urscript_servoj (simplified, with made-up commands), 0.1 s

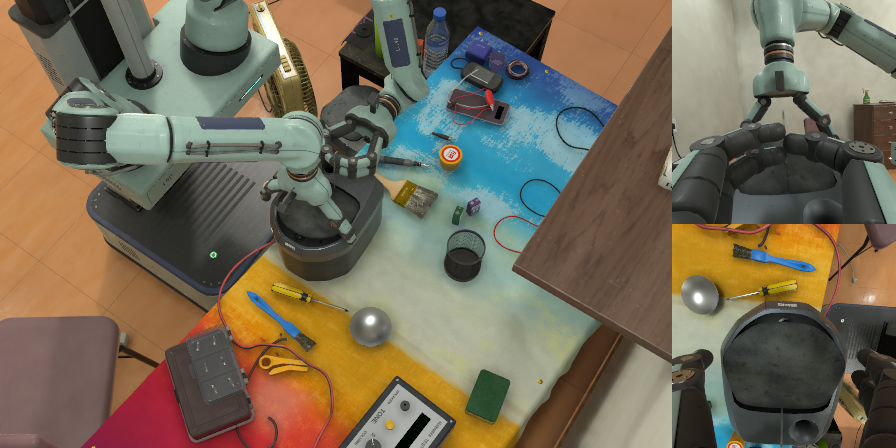R joints 10 35 39 105 -66 77 -151, 545 -107 856, 0 0 -100, -100 -1 0, 152, tips 0 -101 170, 15 101 171, -15 101 171. L joints 0 49 -11 111 -63 -108 143, 542 -6 911, 1 -99 14, -100 -1 -1, 0, tips 0 11 158, 15 -7 160, -15 -7 160. Torso joints 367. Camera 1104 -688 2341, -30 35 -89, 82 58 -4
right: servoj([0.1706, 0.6157, 0.6819, 1.8277, -1.1566, 1.3414, -2.6269])
right: rq_move(0)
right: set_thumb([0.000, -0.101, 0.170])
right: set_index([0.015, 0.101, 0.171])
right: set_middle([-0.015, 0.101, 0.171])
left: servoj([0.0060, 0.8573, -0.1936, 1.9387, -1.1074, -1.8848, 2.4993])
left: rq_move(255)
left: set_thumb([0.000, 0.011, 0.158])
left: set_index([0.015, -0.007, 0.160])
left: set_middle([-0.015, -0.007, 0.160])
set_torso([0.367])

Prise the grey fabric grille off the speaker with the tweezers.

right: servoj([0.1708, 0.6176, 0.6813, 1.8273, -1.1567, 1.3407, -2.6271])
right: set_thumb([0.000, -0.102, 0.170])
right: set_index([0.015, 0.100, 0.172])
right: set_middle([-0.015, 0.101, 0.172])
left: servoj([0.0079, 0.8639, -0.1918, 1.9367, -1.1063, -1.8854, 2.4976])
left: set_thumb([0.000, -0.012, 0.140])
left: set_index([0.015, 0.013, 0.146])
left: set_middle([-0.015, 0.014, 0.145])
